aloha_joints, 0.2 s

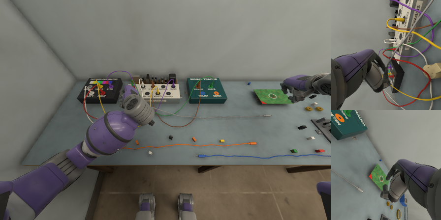R joints 46 86 -34 101 44 -51 21, 481 -545 957, 0 -47 -88, 100 0 0, 7, tips 17 31 107, 18 63 108, 6 43 74, -10 40 66. L joints 46 25 -48 121 -32 -104 11, 480 201 930, 20 77 -61, -98 16 -12, 2, tips 17 -35 106, 19 -57 108, 6 -45 63, -10 -43 57. Torso joints 450. Base. Head 0 55. Camera 150 0 1325, 57 0 -82, 0 -100 0
[0.811, 0.443, -0.840, 2.113, -0.558, -1.811, 0.191, 0.02, 0.017, -0.035, 0.106, 0.019, -0.057, 0.108, 0.006, -0.045, 0.063, -0.010, -0.043, 0.057, 0.802, 1.509, -0.590, 1.763, 0.774, -0.896, 0.372, 0.08, 0.017, 0.031, 0.107, 0.018, 0.063, 0.108, 0.006, 0.043, 0.074, -0.010, 0.040, 0.066, 0.450, 0.000, 0.000, 0.000, 0.001, 0.960]

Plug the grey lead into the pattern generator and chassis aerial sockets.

[0.812, 0.441, -0.842, 2.112, -0.560, -1.813, 0.191, 0.00, 0.018, -0.039, 0.104, 0.019, -0.053, 0.106, 0.006, -0.044, 0.063, -0.010, -0.043, 0.057, 0.801, 1.509, -0.591, 1.760, 0.776, -0.892, 0.371, 0.08, 0.017, 0.031, 0.107, 0.018, 0.063, 0.108, 0.006, 0.044, 0.074, -0.010, 0.040, 0.065, 0.450, 0.000, 0.023, 0.000, 0.002, 0.959]
